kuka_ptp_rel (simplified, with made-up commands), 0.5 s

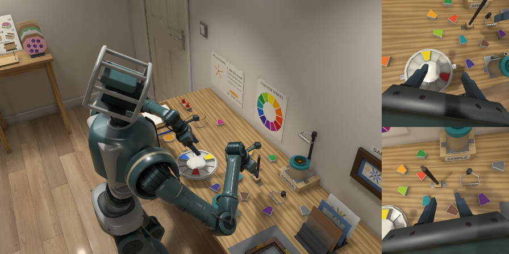R joints 38 29 -39 109 -150 92 35, 526 -155 145, 51 7 -86, 15 -99 0, 44. L joints 54 42 -69 136 -138 90 59, 386 88 167, 47 -21 -86, -41 -91 0, 80. Torso joints 435. Base. Camera -235 -1057 1265, 37 71 -60, 87 -48 -4

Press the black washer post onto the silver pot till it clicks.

R: PTP_REL {A1 4.93, A2 -6.83, A3 -3.68, A4 -12.96, A5 -1.26, A6 -5.62, A7 -4.07}
L: PTP_REL {A1 -0.66, A2 4.86, A3 2.11, A4 1.01, A5 2.18, A6 -1.75, A7 -1.10}
